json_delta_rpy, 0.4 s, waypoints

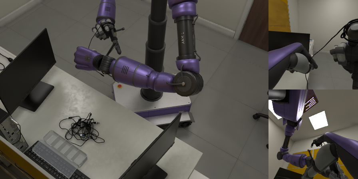R 338 197 1116, -19 98 5, 26 0 97, 168, tips 26 -18 216, 42 186 217, 11 183 219, -17 70 115, -37 68 105. L 504 187 1005, -10 -68 -72, -92 33 -19, 0, tips 13 -87 212, 33 -76 215, 12 -79 110, -18 -75 98, -39 -73 89. Camera 471 1529 2286, -12 -62 -78, -98 17 2

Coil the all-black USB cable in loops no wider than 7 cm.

{"right": {"position": {"x": 75.4, "y": -15.7, "z": 39.5}, "rotation": {"roll": -1.6, "pitch": 6.8, "yaw": -4.2}, "index": {"index_x": 1.7, "index_y": 5.5, "index_z": -2.5}, "middle": {"middle_x": -1.7, "middle_y": 1.7, "middle_z": 0.1}, "ring": {"ring_x": -0.4, "ring_y": -0.7, "ring_z": 0.0}, "little": {"little_x": -0.3, "little_y": 0.1, "little_z": -0.6}}, "left": {"position": {"x": -28.4, "y": 25.8, "z": -2.7}, "rotation": {"roll": 6.7, "pitch": 4.4, "yaw": 7.1}, "thumb": {"thumb_x": 15.1, "thumb_y": -14.9, "thumb_z": -5.5}, "index": {"index_x": 0.6, "index_y": 12.3, "index_z": -5.8}, "middle": {"middle_x": -0.2, "middle_y": 1.0, "middle_z": 0.5}, "ring": {"ring_x": 0.4, "ring_y": 0.1, "ring_z": -0.5}, "little": {"little_x": 1.1, "little_y": -0.5, "little_z": 0.1}}}
